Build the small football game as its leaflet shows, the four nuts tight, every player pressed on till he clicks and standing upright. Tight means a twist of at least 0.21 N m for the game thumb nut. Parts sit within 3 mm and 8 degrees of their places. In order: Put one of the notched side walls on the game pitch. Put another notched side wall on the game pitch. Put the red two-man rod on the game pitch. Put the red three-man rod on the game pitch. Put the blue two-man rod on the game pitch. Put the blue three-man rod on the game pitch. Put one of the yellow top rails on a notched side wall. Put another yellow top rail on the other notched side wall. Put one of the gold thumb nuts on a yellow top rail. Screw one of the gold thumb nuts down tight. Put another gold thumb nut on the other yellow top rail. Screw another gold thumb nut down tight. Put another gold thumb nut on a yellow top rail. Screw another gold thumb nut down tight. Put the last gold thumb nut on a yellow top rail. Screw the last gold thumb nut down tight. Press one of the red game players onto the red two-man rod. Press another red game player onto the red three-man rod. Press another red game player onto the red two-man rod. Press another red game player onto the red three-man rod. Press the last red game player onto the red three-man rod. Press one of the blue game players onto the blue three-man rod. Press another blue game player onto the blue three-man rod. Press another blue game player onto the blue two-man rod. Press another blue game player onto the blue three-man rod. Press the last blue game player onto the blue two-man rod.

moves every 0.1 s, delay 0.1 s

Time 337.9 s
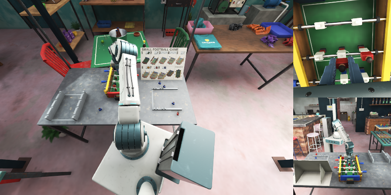C556 R435674438499600500600501503022e473576368 E433556

R499505500
R499506500
R501506500
R500505500
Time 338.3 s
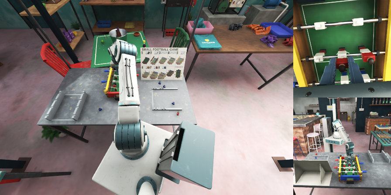C556 R435676438500600501600500503022e472577368 E433556

R500504500
R500505500
R500506500
R500506500
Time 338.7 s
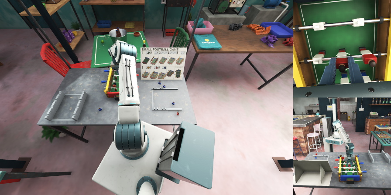C556 R435678438500600501600500503022e472578369 E433556

R500506500
R500506500
R500506500
R500506500
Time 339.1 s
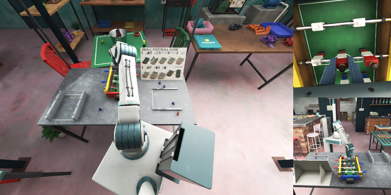C556 R435680439500600501600500503022e471580369 E433556

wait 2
R500503500500500500513
R500500500
R500494500
R501483499
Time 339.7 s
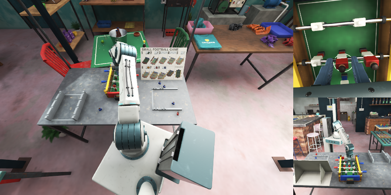C556 R435680438500600501600500503035e472580369 E433556

R503470497
R509462494e512473491
R522461484500501500500e522462485
R537469473499502500500e530456479
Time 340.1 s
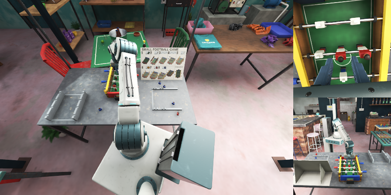C556 R436670437500600501600500503035e474572366 E433556

R548481464499503500500e534456475
R553492460500503500494e535461474
R556499458500503500500e534466473
R556499458499503500500e532470472
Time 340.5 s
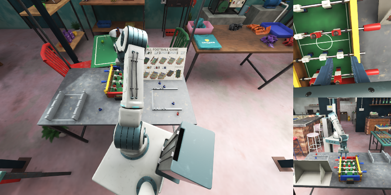C556 R454661425500600501600500500029e487555357 E433556

R556500458499503500500e530473472
R556500458499503499500e528476471
R556500458499503499500e527478471
R555500458499503500500e526481470
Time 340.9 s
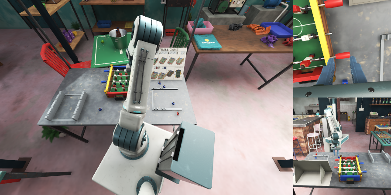C556 R476662408500600501600500496029e499543345 E433556

R555500458500503500500e525482469
R556500458500504500500
R556499458
R555500459499503500500
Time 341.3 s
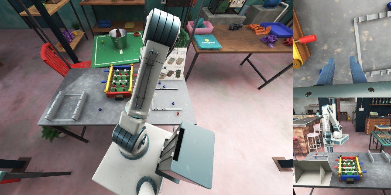C556 R499661391500600501600500491029e509536333 E433556

R555500459499503500500
R555501459500504500500e523494470
R555504458500504500500e525497471
R555509459500503500500e526501475
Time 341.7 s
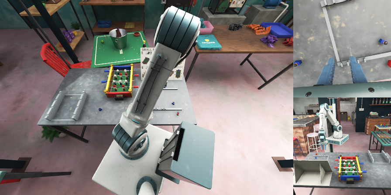C556 R522662374500600501599500487029e518532321 E433556

R555520460499503500500e529509483
R555533460499503499500e535518490
R554542460500503499500e539525495
R550542463500503500500
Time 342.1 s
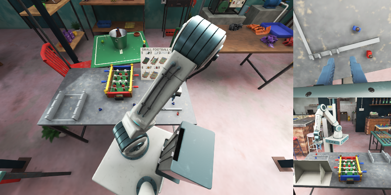C556 R545669358500600500598500482029e531535313 E433556

R538533471
R525522482
R512511492500501499500
hold
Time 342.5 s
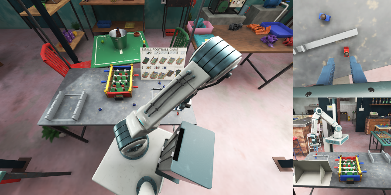C556 R561683346500600500598500480029e544545311 E433556

R500500500
hold
hold
R501515500
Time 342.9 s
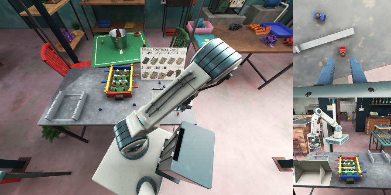C556 R562684345501600500598499479029e544546311 E433556

R501530499500501500500
R501535499
R501527500
R500518500
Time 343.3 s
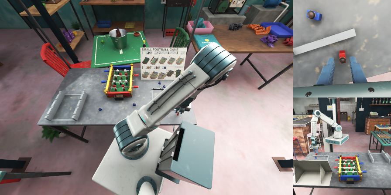C556 R562694344500600500598500478029e547552316 E433556

R500512500
hold
hold
hold
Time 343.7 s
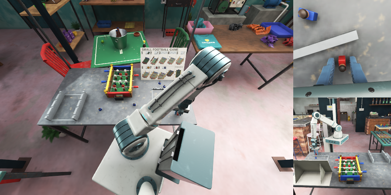C556 R563699345501600500598499478029e549557320 E433556

R500500500500500500477
hold
hold
hold
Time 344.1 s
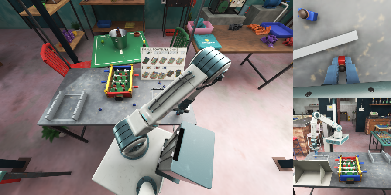C556 R563699345501600500598499478012e549556320 E433556

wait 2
R500494500
R499486501
R492473505500498500500
R483463510500494500500
